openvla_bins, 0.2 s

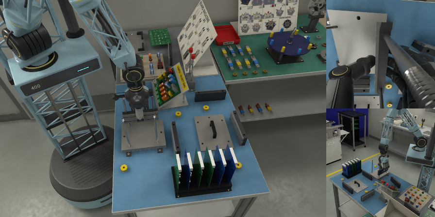R -103 25 1085, 3 62 79, -12 -78 61, 17, tips 0 -21 175, 30 19 178, 0 19 178, -30 19 177. Base. Camera 928, -4 -66 -75

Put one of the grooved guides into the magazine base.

128 138 139 128 128 128 3 128 128 128 128 128 128 128 128 128 128 128 128 128 128 128
